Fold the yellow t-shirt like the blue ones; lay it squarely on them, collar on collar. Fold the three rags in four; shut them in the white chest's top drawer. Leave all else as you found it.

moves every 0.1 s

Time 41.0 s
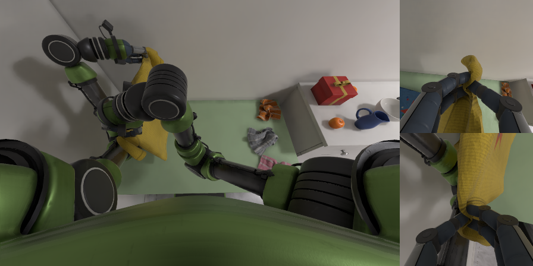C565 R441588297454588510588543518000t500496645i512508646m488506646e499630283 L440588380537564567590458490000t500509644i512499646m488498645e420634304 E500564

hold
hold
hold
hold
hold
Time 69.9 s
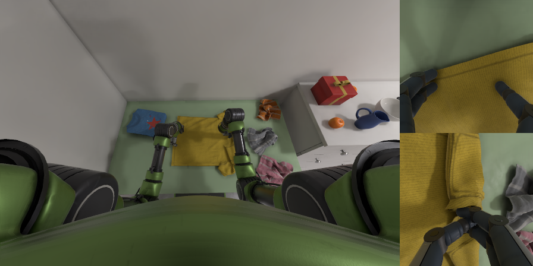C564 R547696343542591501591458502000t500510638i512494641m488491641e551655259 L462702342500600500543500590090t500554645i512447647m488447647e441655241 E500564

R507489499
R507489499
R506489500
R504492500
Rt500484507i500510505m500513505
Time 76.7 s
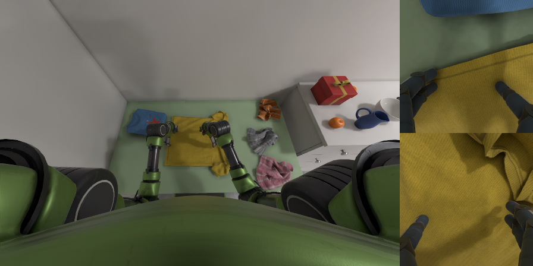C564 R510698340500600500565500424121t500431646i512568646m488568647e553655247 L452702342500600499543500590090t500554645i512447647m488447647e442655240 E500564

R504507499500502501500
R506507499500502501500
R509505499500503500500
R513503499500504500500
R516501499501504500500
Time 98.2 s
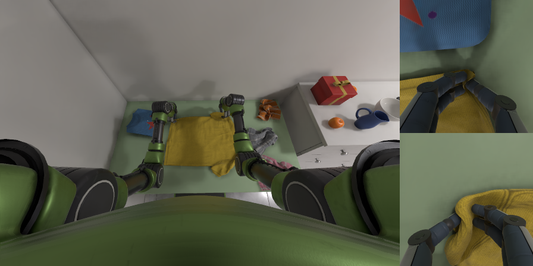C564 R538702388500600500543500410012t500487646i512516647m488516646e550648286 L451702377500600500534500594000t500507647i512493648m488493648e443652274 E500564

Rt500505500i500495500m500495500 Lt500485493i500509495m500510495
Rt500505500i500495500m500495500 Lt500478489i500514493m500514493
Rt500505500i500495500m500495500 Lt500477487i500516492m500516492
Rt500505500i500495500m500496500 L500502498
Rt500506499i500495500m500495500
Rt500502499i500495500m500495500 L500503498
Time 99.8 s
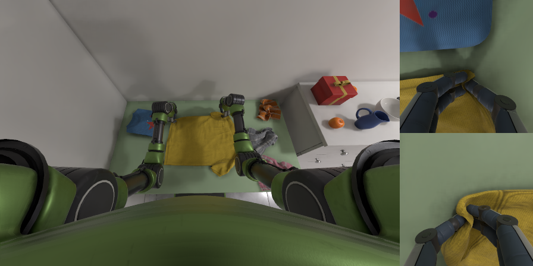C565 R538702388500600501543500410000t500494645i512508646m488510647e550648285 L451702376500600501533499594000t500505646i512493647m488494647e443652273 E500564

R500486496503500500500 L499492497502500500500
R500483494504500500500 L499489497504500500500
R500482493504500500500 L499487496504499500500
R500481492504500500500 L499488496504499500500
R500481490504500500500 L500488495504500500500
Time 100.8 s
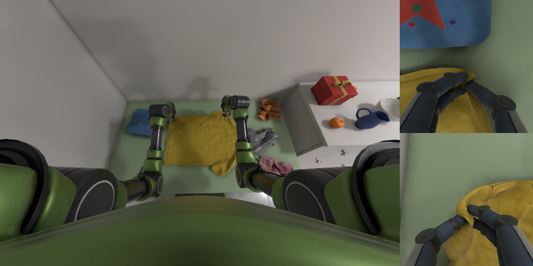C565 R538686380500599513543511410000t500494645i512508646m488510647e551652273 L451693372500599512533488594000t500505646i512493647m488494647e442654263 E500564

R500489482504500500500 L500494491504500500500
R500493482504500500500 L500496490505500500500
R500497481505500500500 L500498489505500500500
R500499480506500500500 L500499489506500500500
R500500479506500500500 L500500488506500500500
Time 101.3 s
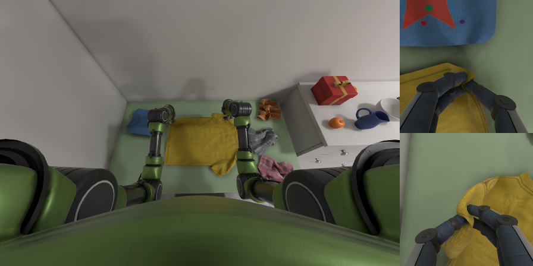C565 R538683372500598520543518412000t500494645i512508646m488510647e551654262 L451691368500598520533482593000t500505646i512493647m488494647e442655256 E500564

R501501478506500500500 L500500488507500500500
R501501477506500500500 L500500487506500500500
R501501477507500500500 L501500487506500500500
R500501477507500500500 L501500487506500500500
R500502478506500500500 L500500487507500500500
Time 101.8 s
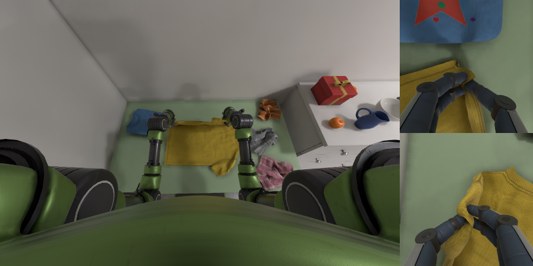C565 R539684363500595530543527414000t500494645i512508646m488510647e553655247 L451691363500596529533473591000t500505646i512493647m488494647e442655246 E500564

R500503479506500500500 L500500487507500500500
R500505480506500500500 L500501487506500500500
R500507480506500500500 L500502487506500500500
R500510481506500501500 L500505487506500500500
R501512481506500501500 L500507487506500500500
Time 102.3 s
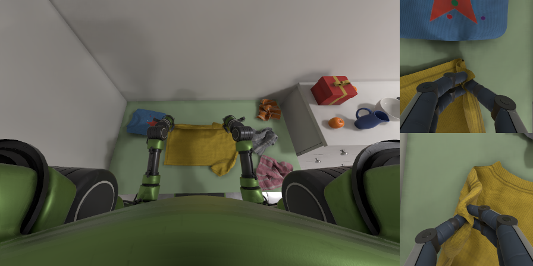C564 R539687354500592539543535417000t500494645i512508646m488510647e554654233 L451692358500592538532464587000t500505646i512493647m488494647e441654236 E500564

R501514482506500500500 L501508488506500501500
R501515483506500500500 L501508488506500501500
R500516485505500500500 L500510489505500500500
R500516487505500500500 L500510491505500500500
R499516490504500500500 L500510493504500500500
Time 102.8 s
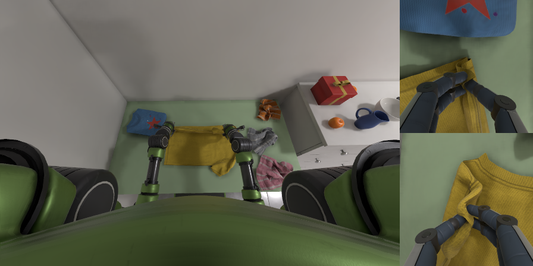C564 R539693348500589546543542420000t500494645i512508646m488510647e555651222 L451696354499589546533457584000t500505646i512493647m488494647e441653227 E500564

R500515492504500500500 L500510494504500500500
R500512494503500500500 L500508496
R501509496 L500506497502500500500
hold
L500502499
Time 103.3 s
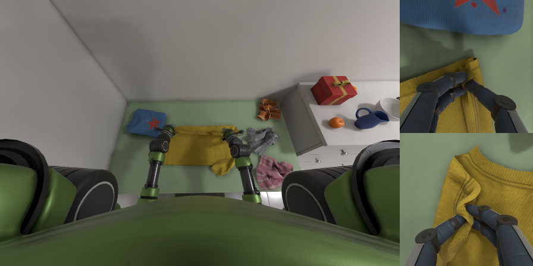C564 R539698345500587550543545422000t500494645i512508646m488510647e556650218 L451699352499587549533454582000t500505646i512493647m488494647e440652225 E500564

hold
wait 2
R500499499t500517490i500488494m500487494 L500499499t500482490i500514494m500513494
R499498498t500504496i500499498m500497498 L500498498t500495495i500503497m500503497
Rt500488500i500511500m500509500 Lt500511499i500491500m500490500
R500498497t500482500i500515500m500513500 L500498497t500516499i500486500m500486500
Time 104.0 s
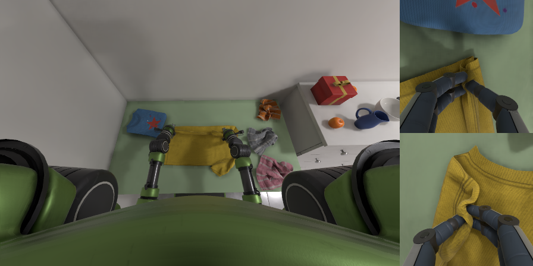C564 R539698345500587550543545422002t500492644i512510646m488511646e556650218 L451699352499587549533454582000t500507645i512492646m488493646e440652224 E500564

R500498497t500481501i500516501m500514501 L500497497t500517501i500485501m500485501
R500497497t500489501i500509501m500508501 Lt500510501i500491501m500491501
R500497498t500497500i500503500m500503500 L500497498t500503500i500497500m500497500
R500497498 L500497498
R500497498i500499500 L500497498
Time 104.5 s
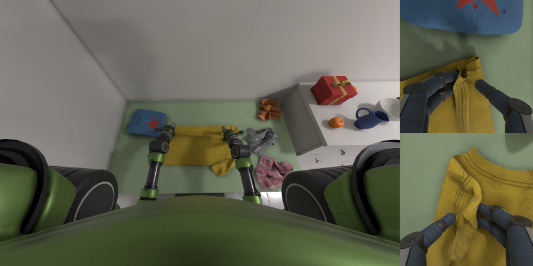C564 R539697344500587550543545422031t500475645i512523646m488523647e556649217 L451698351499587549533454582025t500522645i512479647m488479647e440652223 E500564

R500497498 L500497498
R500498497 L500497498
R500498497 L500498497
hold
L500499499
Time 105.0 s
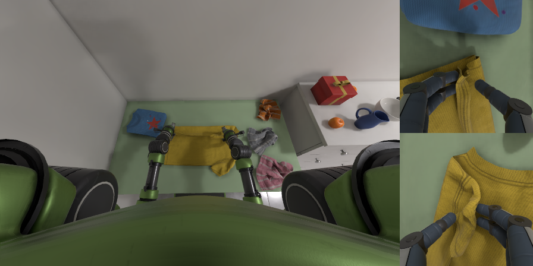C564 R539696343500587550543545422031t500476645i512523646m488523646e556649216 L451698350499587549533454582025t500522645i512480646m488480647e440651222 E500564

hold
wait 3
R500500497 L500500498
R500500493499500500500 L500500497
R500499488498500500500 L500499495
R500499484497500500500 L500499493
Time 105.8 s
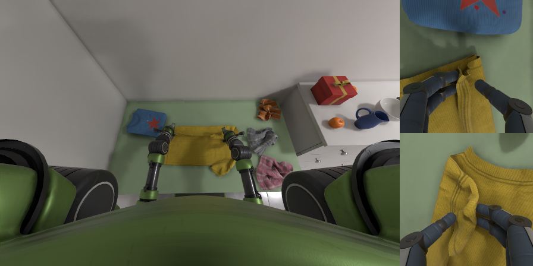C564 R539696341500587549543544421031t500476645i512523646m488523646e556649215 L451697350499587549533454582025t500522645i512480646m488480647e440651222 E500564

R500499481497500500500 L500499491
R500500481496500500500 L500499490
R500499481496500500500 L500498490
R500499483495500500500 L500498490
R501498485494500500500 L500497490498500500500
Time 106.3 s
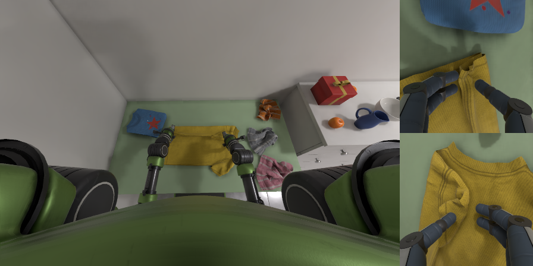C564 R539696333500590543543539419031t500476645i512523646m488523646e557646209 L451697346499587549533454582025t500522645i512480646m488480647e440650218 E500564

R501496488492500500500 L500495489495501500500
R503490490489500500500 L499489490491502500500
R505484491487500500500 L497485489488502501500
R506481493487500500500 L496482490487502501500
R508481495487500500500 L496483490487502501500
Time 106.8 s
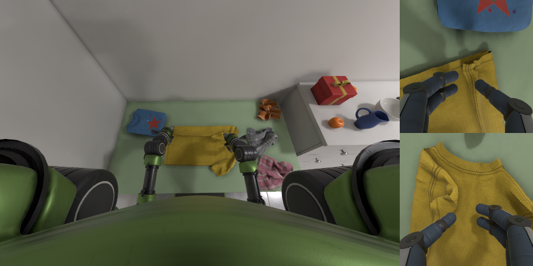C564 R540692328500596528543526414031t500476645i512523646m488523646e556647211 L451692341499593538535465587025t500522645i512480646m488480647e440650219 E500564

R508484497489499500500 L496486491489502500500
R510487498492499500500 L495488492490503500500
R511489499494498500500 L493489493491503500500
R513489499495499500500 L492490493492503501500
R515490500494499500500 L490491493492502501500
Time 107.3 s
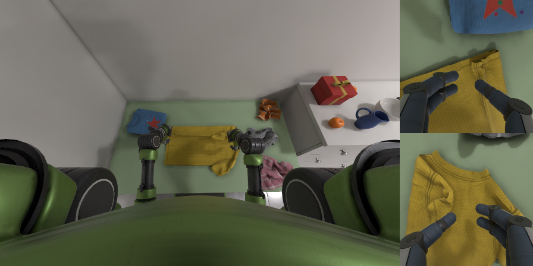C564 R545686327499599516545515412031t500476645i512523646m488523646e552650218 L448687337500597523539479590025t500522645i512480646m488480647e442652223 E500564

R516491499494499499500 L490491494492503501500
R518491500494498499500 L489492494492503500500
R519492500495498499500 L487492494492503500500
R521493500495499500500 L486493495492502500500
R522494499495499500500 L485493495492502501500
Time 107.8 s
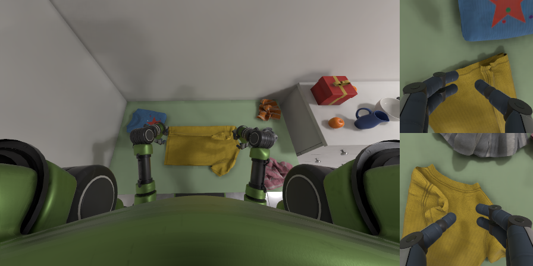C564 R553682327500600507547507412031t500476645i512523646m488523646e548652225 L443684334500599511543490590025t500522645i512480646m488480647e444653229 E500564

R522496500495499500500 L486495496492503501500
R520497500495499500500 L486496497493503500500
R516498500496499499500 L489498498494502500500
R512499499 L492498498496501500500
L496499498
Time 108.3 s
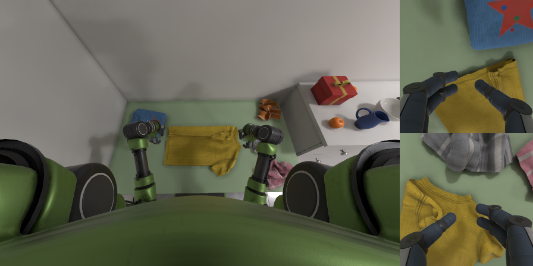C564 R561681327500600501548501412031t500476645i512523646m488523646e547654232 L437682333500600501546499589025t500522645i512480646m488480647e444654236 E500564

hold
hold
hold
R498499503t500504500i500496500m500496500
R494500506500501500500t500512500i500488500m500488500
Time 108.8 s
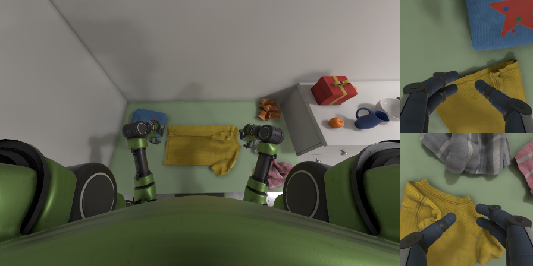C564 R562681327500600501548501412030t500476645i512523646m488523646e548654233 L437682332500600500546500589025t500522645i512480646m488480647e444654237 E500564

R490500511500502500500
R487500514500503500500t500505499i500496499m500496499
R484500518500503500500t500502500i500497500m500497500
R481501519500503501500t500505499i500496499m500496499
R480501520500504501500t500512496i500491497m500491497
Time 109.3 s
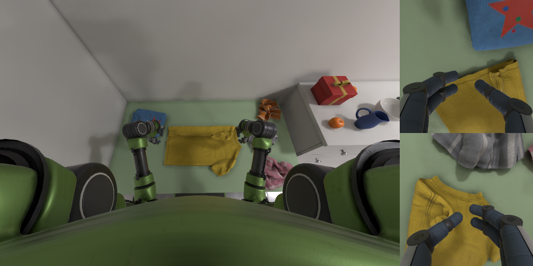C564 R556681334500600500544500410009t500487645i512512646m488513646e550655238 L437682332500600500546500589025t500522645i512480646m488480647e444654237 E500564

R481501519500504500500t500501500i500499500m500499500
R481502519500504500500t500505498i500495499m500495499
R481503518500504500500t500495503i500503502m500503502
R481503517500504500500t500496502
R482503516500504500500
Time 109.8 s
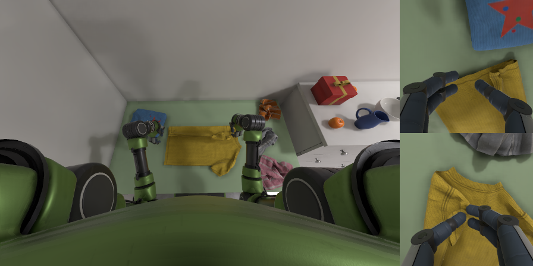C564 R547683343500600499539499408002t500490645i512509646m488509646e552655245 L437682332500600500546500589025t500522645i512480646m488480647e444654236 E500564

R482504515500504501500
R482505514500504501500
R483505514501504500500
R483505513501504500500
R482506512500504500500
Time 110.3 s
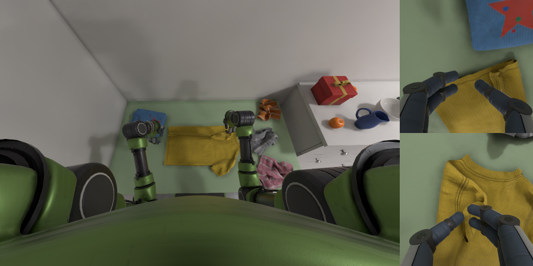C564 R539685349500600500533500406006t500488646i512510647m488511647e552655251 L437682332500600500546500589025t500522645i512480646m488480647e445654236 E500564

R482508512
R482512512
R482517510
R486520507
R491521504
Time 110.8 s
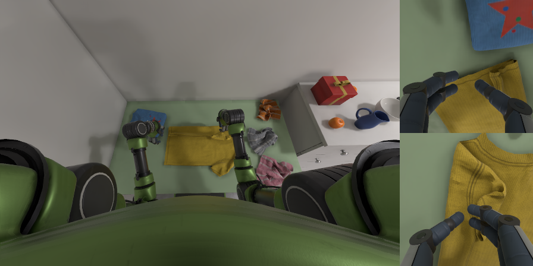C565 R532690354500600499531499405006t500488646i512510647m488511647e551655255 L437682332500600500546500589025t500522645i512480646m488480647e445654236 E500564

R496521501
R499520500
R500516499
R500512499
R500507499
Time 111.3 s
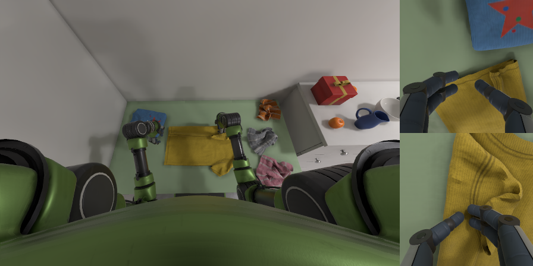C564 R530700355500600499531499405006t500488646i512510647m488511647e551655255 L437682332500600500546500589025t500522645i512480646m488480647e445654236 E500564

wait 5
R500500499
hold
R500501499
hold
hold
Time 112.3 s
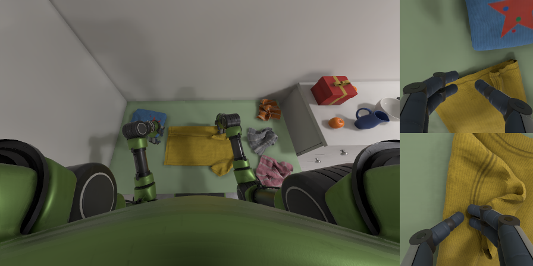C564 R530701355500600499531499405006t500488646i512510647m488511647e551655254 L437682332500600500546500589025t500522645i512480646m488480647e445654236 E500564

R500500499
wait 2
R501500498t500492500i500509500m500509500
R501500497t500484500i500517500m500517500
R501500496t500476500i500524500m500524500
R501500496t500467499i500528500m500527500
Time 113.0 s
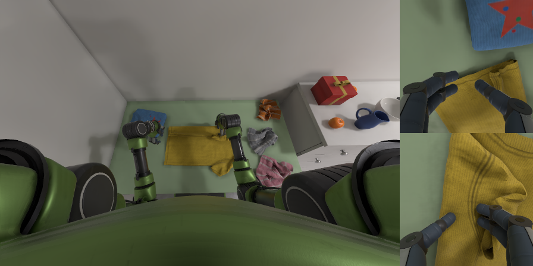C564 R530701354500600499531499405041t500470646i512528647m488528647e552655254 L437682332500600500546500589025t500522645i512480646m488480647e445654236 E500564

R501500496t500461497i500530500m500529500
R502499496t500456493i500535498m500530499
R502499495t500464492i500531497m500525499
R502500495t500476493i500523496m500519498
R501500495t500497500i500503499m500505499
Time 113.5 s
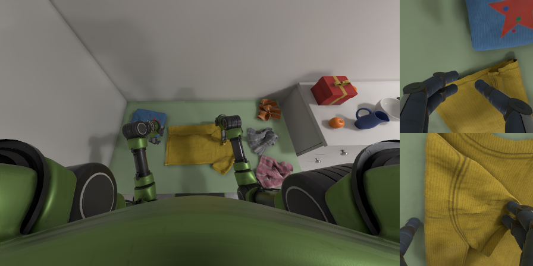C565 R531701353500600499531499405126t500419638i512570644m488565646e552655252 L437682332500600500546500589025t500522645i512480646m488480647e445654236 E500564

R501500495t500514506i500493502m500498501
R501499496t500518507i500491502m500495501
R501499496t500514505
R501499496t500512503i500493501m500494501
R501500496t500516503i500487502m500488502
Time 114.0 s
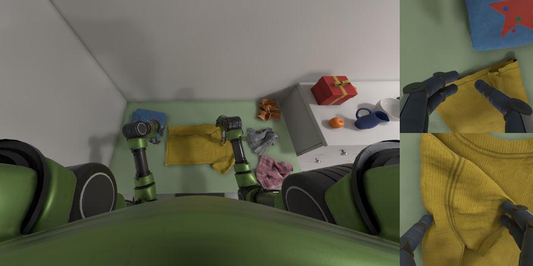C564 R531701351500600499531499405103t500439646i512559647m488559647e552655250 L437682332500600500546500589025t500522645i512480646m488480647e445654236 E500564

R502500495t500518502i500486502m500486501
R502500495t500510501i500491501m500491501
R502499495t500503499m500496499
R501500496t500500499i500497499m500498499
R501500496t500499499i500499499m500499499
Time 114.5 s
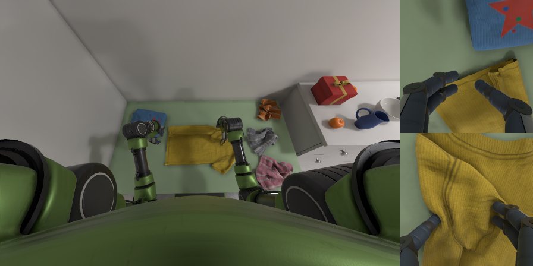C564 R532701349500600499531499405079t500451647i512548647m488547647e553655249 L437682332500600500546500589025t500522645i512480646m488480647e445654236 E500564

R501500496t500500499i500498499m500499499
R501499495
R502499495m500499500
R502499495t500501500i500499500m500499500
R502500496
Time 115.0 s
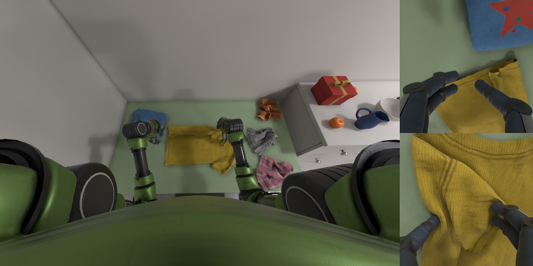C564 R533701348500600499531499405078t500451646i512546647m488546647e553655247 L437682332500600500546500589025t500522645i512480646m488480647e445654236 E500564

R501500496
R501500496
R501500495
R501500495
R501499495
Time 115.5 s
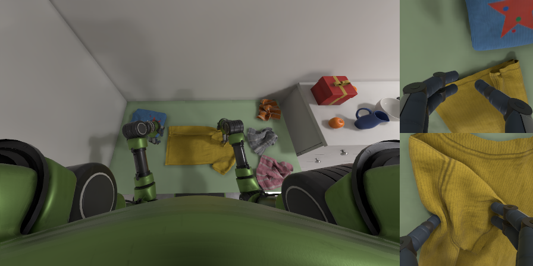C564 R533701346500600499531499405077t500452646i512546647m488546647e553655245 L437682332500600500546500589025t500522645i512480646m488480647e445654236 E500564

R501499496
R502499496
R502500496
R502500495
R501500495
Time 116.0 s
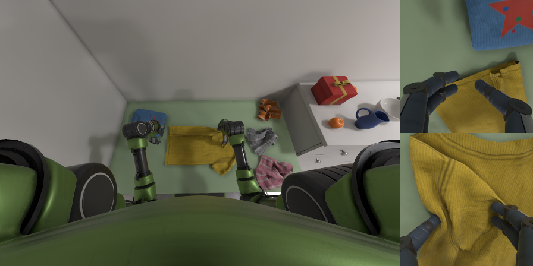C564 R534701344500600499531499405077t500452646i512546647m488546647e553655244 L437682332500600500546500589025t500522645i512480646m488480647e445654236 E500564

R501499495
R501499496
hold
hold
R500500499
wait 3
R500496500
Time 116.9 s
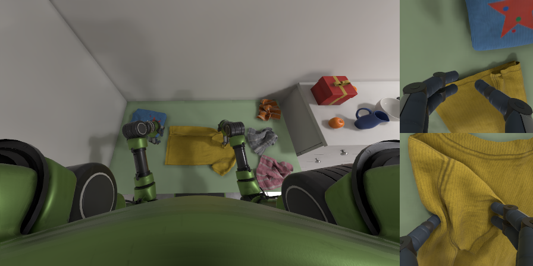C564 R534701343500600499531499405077t500452646i512546647m488546647e554655242 L437682332500600500546500589025t500522645i512480646m488480647e445654236 E500564

R500493501
R500487503
R501484504
R502480506501498500500t500492500i500509500m500509500
R504479507500495500500t500486500i500515500m500515500
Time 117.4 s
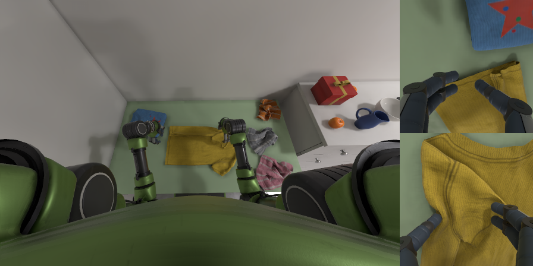C564 R534696345500600500531500405080t500451646i512547647m488547647e553655245 L437682332500600500546500589025t500522645i512480646m488480647e445654236 E500564

R507478509501493500500
R509478510500493500500
R512481510500494500500
R512483509500494500500
R511488507501495500500
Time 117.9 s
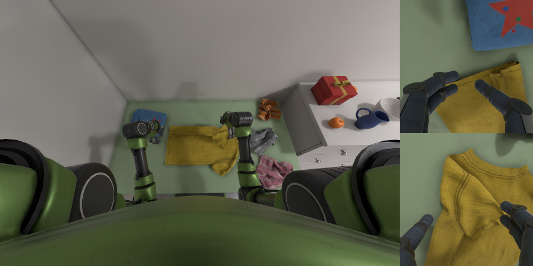C564 R538688349500600500540500408105t500438646i512560647m488560647e552655251 L437682332500600500546500589025t500522645i512480646m488480647e445654236 E500564

R508491505
R505495503500498500500
R502497501
hold
hold
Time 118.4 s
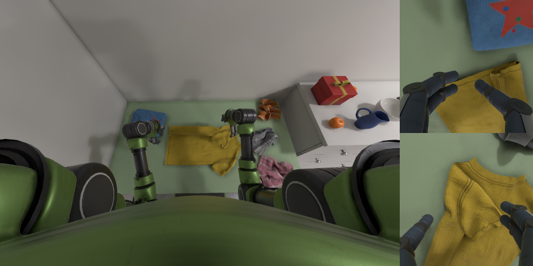C564 R540685351500600500544500410105t500438646i512560647m488560647e552655253 L437682332500600500546500589025t500522645i512480646m488480647e445654236 E500564

R499501493t500503500i500497500m500496500 L501500497t500502500i500497500m500497500
R497503487500499500500t500511500i500489500m500488500 L504502494
R495506477500498500500i500489500 L507503489i500498500m500498500
R494508469500496500500t500510500i500489500m500488500 L509504485t500501500
R493509461500495500500t500510500i500489500m500488500 L511505482
